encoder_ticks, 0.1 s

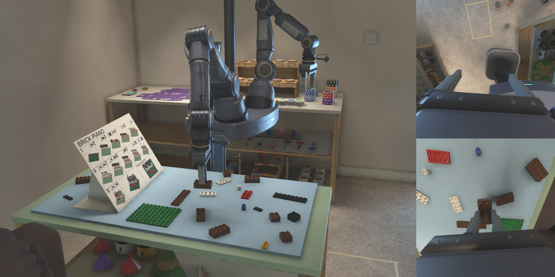R joints 72 31 5 95 -16 36 -81, 215 -612 131, 0 1 -100, 39 -92 0, 25. L joints 25 -9 20 132 -20 56 7, 271 264 317, 0 0 -100, 0 -100 0, 110. Torso joints 581. Base. Camera 986 -1705 719, -53 79 -31, 83 55 -3
2872,2404,2103,3127,1868,2461,1132,25,2332,1948,2280,3550,1816,2689,2124,110,581,0,0,2048

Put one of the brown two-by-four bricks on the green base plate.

2939,2468,2114,2991,1899,2524,1070,14,2332,1948,2281,3550,1816,2689,2125,110,581,0,0,2048
